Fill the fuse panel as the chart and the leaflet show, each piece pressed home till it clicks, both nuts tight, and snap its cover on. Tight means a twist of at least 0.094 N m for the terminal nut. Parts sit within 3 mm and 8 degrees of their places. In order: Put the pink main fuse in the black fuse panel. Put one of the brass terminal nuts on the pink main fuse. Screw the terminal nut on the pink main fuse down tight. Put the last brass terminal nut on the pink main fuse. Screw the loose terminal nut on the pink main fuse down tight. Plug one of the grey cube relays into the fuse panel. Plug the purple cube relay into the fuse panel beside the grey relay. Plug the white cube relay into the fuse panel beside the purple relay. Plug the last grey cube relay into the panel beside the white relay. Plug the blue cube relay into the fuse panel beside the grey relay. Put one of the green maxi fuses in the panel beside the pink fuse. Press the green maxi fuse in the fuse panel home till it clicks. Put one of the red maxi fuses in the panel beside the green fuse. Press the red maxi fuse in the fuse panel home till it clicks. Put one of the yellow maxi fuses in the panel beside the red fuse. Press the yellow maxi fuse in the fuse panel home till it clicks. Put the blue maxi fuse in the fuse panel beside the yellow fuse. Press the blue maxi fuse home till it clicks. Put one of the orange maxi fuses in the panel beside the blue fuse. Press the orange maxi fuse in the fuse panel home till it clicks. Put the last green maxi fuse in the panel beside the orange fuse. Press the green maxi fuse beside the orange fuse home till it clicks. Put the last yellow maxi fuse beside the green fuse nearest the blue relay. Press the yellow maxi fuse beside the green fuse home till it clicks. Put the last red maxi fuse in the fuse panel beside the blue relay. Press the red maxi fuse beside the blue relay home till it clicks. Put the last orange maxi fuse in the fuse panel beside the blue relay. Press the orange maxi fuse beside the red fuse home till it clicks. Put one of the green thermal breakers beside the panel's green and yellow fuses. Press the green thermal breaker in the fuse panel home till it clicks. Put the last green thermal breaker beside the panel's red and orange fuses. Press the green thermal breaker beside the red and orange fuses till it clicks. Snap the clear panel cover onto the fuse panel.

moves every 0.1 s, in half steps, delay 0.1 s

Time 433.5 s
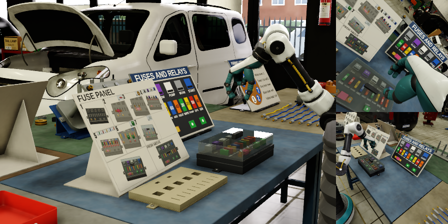C511 R560562623498600505413496548035t515521624i523572625m506572626r490540566l479539559e634574601

hold
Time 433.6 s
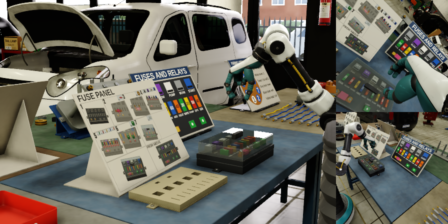C511 R560562623498600505413496548035t515521624i523572625m506572626r490540566l479539559e634574601

done
